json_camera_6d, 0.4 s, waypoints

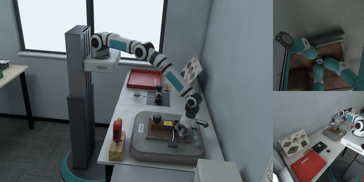R 289 268 1413, -10 87 49, -97 2 -23, 18, tips 0 -17 132, 109 -35 132, 10 14 133, -10 14 133, -112 -36 130. Base. Camera 948, 5 -89 -45
{"arm": {"position": [0.289, 0.268, 1.413], "rotation": [0.214, 0.496, -0.841, -0.972, 0.022, -0.234], "gripper": 0.018, "thumb": [0.000, -0.017, 0.132], "index": [0.109, -0.035, 0.132], "middle": [0.010, 0.014, 0.133], "ring": [-0.010, 0.014, 0.133], "little": [-0.112, -0.036, 0.130]}, "base": [0.000, 0.000, 0.000]}

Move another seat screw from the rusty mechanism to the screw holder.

{"arm": {"position": [0.288, 0.270, 1.414], "rotation": [0.213, 0.498, -0.840, -0.972, 0.018, -0.236], "gripper": 0.006, "thumb": [0.000, -0.010, 0.133], "index": [0.113, -0.036, 0.129], "middle": [0.008, 0.011, 0.133], "ring": [-0.006, 0.008, 0.133], "little": [-0.113, -0.037, 0.130]}, "base": [0.000, 0.000, 0.000]}
